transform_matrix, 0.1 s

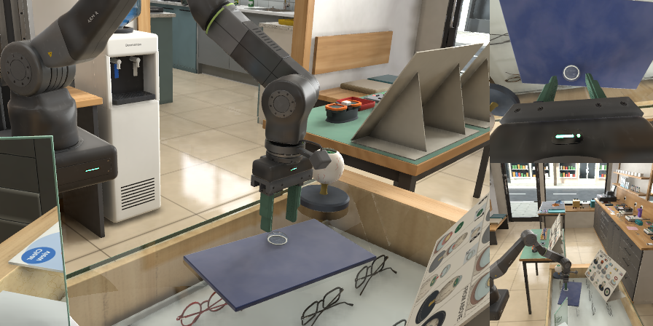R 640 194 851, 0 0 -100, 0 -100 0, 55. Camera 1195 -416 1264, -69 64 -35, 67 74 4
matrix: 1.000 0.002 -0.001 0.640 0.002 -1.000 -0.001 0.194 -0.001 0.001 -1.000 0.851; gripper: 0.055

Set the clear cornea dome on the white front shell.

matrix: 1.000 0.001 -0.001 0.640 0.001 -1.000 -0.002 0.193 -0.001 0.002 -1.000 0.847
